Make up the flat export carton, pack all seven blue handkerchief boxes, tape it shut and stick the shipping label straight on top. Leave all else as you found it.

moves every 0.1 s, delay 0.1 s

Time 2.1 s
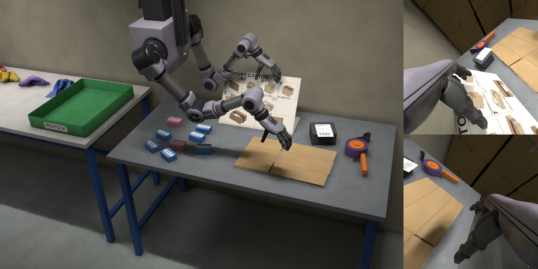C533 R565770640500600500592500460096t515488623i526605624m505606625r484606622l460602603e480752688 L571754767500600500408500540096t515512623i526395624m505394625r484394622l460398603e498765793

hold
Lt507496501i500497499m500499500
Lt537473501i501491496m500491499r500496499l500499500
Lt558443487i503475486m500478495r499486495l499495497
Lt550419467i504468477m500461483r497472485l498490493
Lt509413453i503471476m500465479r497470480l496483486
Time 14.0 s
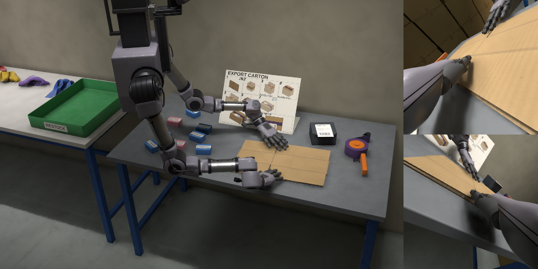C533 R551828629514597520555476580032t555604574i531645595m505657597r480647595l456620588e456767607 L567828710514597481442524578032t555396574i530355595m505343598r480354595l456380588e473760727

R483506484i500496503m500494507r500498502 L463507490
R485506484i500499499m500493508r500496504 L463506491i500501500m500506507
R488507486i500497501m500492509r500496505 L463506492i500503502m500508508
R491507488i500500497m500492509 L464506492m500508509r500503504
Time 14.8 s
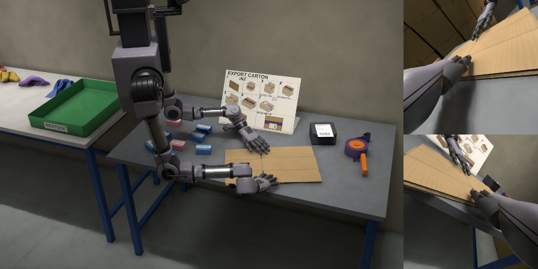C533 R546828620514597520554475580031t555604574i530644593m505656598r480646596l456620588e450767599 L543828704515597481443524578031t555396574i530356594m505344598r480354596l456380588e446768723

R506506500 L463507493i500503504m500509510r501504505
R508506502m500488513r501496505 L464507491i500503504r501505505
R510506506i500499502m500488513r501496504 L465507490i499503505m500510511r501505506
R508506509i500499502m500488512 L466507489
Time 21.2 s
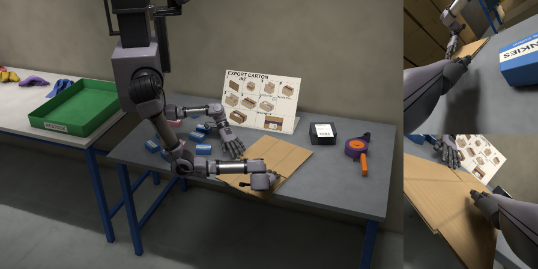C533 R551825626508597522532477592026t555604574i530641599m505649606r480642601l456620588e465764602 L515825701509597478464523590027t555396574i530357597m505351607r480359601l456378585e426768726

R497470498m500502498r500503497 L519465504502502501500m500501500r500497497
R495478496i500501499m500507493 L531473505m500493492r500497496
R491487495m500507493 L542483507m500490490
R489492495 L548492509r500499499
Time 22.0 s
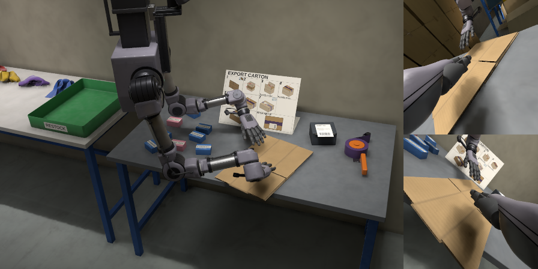C533 R544812623507598520533479592029t555604574i530643597m505654602r480644598l456621587e457766599 L544811707507598480466521592030t555396574i530357597m505347602r480355598l456378585e453767730

R492513497 L533515508
R494522498l500499500 L522523505
R496524499 L510525502
R498520500 L503520501
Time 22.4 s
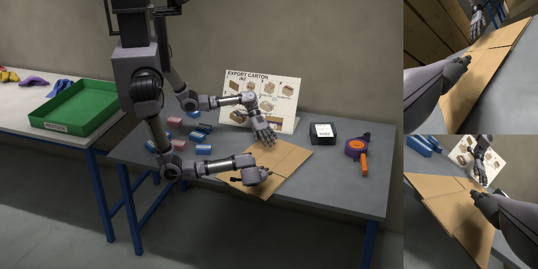C533 R541819622507598520533479592029t555604574i530643597m505654602r480644598l457618590e453767598 L556819711507598480466521592029t555396574i530357597m505347602r480355598l456378585e470761730

R500511500l499504495 L500512500
R500504500l499504495
hold
hold
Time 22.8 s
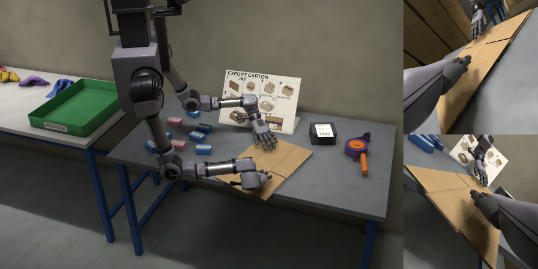C533 R541822622507598520533479592029t555604574i530643597m505654602r480644598l456620589e454767598 L556822711507598480466521592029t555396574i530357597m505347602r480355598l456378585e471761730

R500503500 L499504500
R500507500 L499507500
R500512500 L499512500
R500515500 L498515501
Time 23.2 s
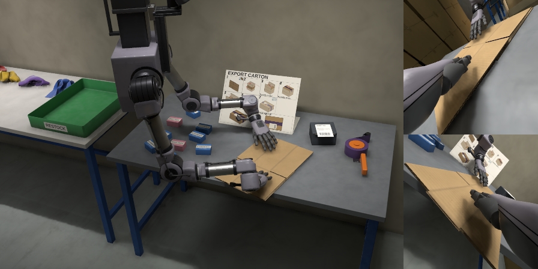C533 R541824622507598520533479592029t555604574i530643597m505654602r480644598l456619589e454767598 L556824711507598480466521592029t555396574i530357597m505347602r480355598l456378585e471761730

R500514498 L493514501
R500511496 L485511501
R499509495 L475510501m500501502r500501501
R497507495i500499501m500496505 L467508501
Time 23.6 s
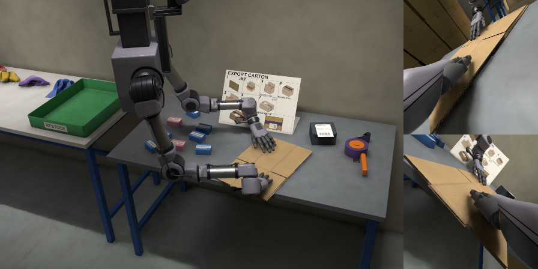C533 R542828621508597521532477592032t555604574i530645595m505657598r480646595l456620589e455766598 L554827711508597479466523591032t555396574i531355594m505343597r480353595l456378585e470761730

R497505495m500495506 L463507501m500504505
R498505494i500497503m500494507r500497504 L463506500m500505506r500504505
R498504494i500497504m500493508r500496505 L463506498m500505507r501505505
R497504495i499496504 L463506497i500503504m500506508r501505506
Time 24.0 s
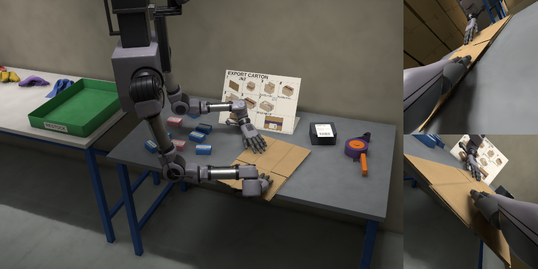C533 R542828620508597522532476592032t555604574i531645594m505657597r480647595l456620588e456766596 L542828710509597478465523591033t555396574i531354593m505342596r480353594l456378585e456765732

Ri499496505m500493508r501495505 L462506496m500508510r501505506
R496505497m500493508r500496504 L463506495i499504505m500509510
R496505498m500492509r501495505 L463506494i499505506m500509510r501506506
R496505499i499496505 L463506493i499505506m500509510r501506506
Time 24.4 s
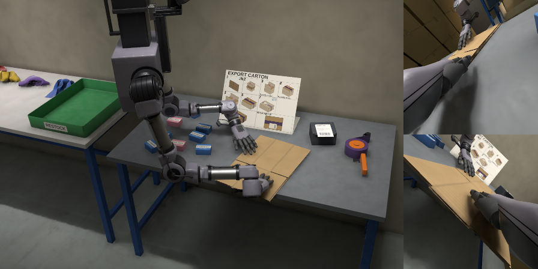C533 R542828620508597522532476592031t555604574i530644596m505656598r480646596l456620588e456766596 L528827708509597478465524590031t555396574i530356596m505344599r480354596l456378585e440768732

R496506501m500492509 L464507493
R495506502m500491510r501495505 L466507492m500509509
R495506502m500491510r501495506 L472507494m500509509
R495506502m500491510 L479507496i500500499m500510510
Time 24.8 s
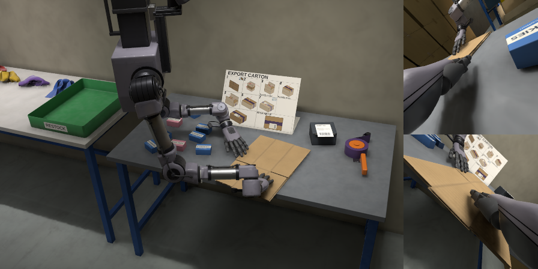C533 R542828621509597523532475591030t555604574i530643597m505655600r480644598l456620588e456766596 L517827704510597477465525590029t555396574i530360600m505345599r480355597l456378585e429768730

Ri500497502m500491510 L486506499i500498497m500509510
Rm500491510r500497504 Li500497497r501504506
Ri500498502 Lm500509510
Rm500491509 Li500499499m500511511r501505506
